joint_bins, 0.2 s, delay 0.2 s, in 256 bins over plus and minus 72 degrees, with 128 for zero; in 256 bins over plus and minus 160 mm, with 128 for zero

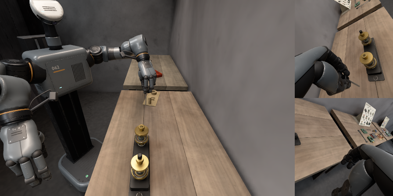R joints 85 104 -78 113 -103 68 -121, 531 -346 199, 0 0 -100, 90 -43 0, 62, tips 17 7 124, 27 86 125, 6 86 125, -13 40 67. L joints 68 67 -46 120 75 -74 36, 576 105 257, 2 0 -100, -86 51 -2, 7, tips 16 -34 123, 24 -57 125, 6 -58 124, -13 -42 57. Torso joints 635. Base. Camera 890 -379 564, -45 72 -52, 84 54 2

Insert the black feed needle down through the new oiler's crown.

128 128 128 128 128 128 128 166 128 128 128 128 128 128 128 128 128 128 128 128 138 113 122 115 122 124 135 0 128 128 128 128 128 128 128 128 128 128 128 128 128 128 128 128
